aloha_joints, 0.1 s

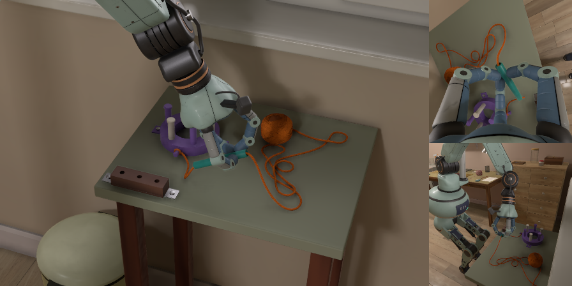R joints 16 36 96 -43 33 -105, 503 -258 69, 8 -45 -89, -56 72 -42, 7, tips 0 -7 132, 17 10 132, -6 3 132. Torso joints 158. Base. Camera -333 -488 777, 75 24 -62, 31 -95 1
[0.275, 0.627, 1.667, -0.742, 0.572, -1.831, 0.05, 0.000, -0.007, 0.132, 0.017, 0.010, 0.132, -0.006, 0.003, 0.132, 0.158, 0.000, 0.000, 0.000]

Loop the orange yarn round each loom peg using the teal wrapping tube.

[0.181, 0.621, 1.711, -1.061, 0.645, -1.508, 0.00, 0.000, -0.002, 0.128, 0.007, 0.004, 0.127, 0.002, -0.001, 0.126, 0.158, 0.000, 0.000, 0.000]
